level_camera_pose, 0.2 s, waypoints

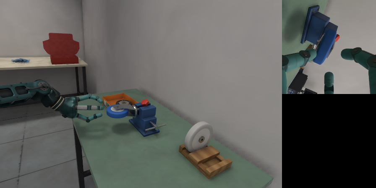R -162 327 650, 96 10 27, 12 -99 -5, 50, tips 0 -34 152, 29 17 152, -28 16 152. Base. Camera 446, 2 36 93, 100 -6 0
R460582412596510527512401495050t500500500i500500500m500500500 B500500500

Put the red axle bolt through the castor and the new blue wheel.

R459577415594523524526404489056t500498500i502501500m497502501
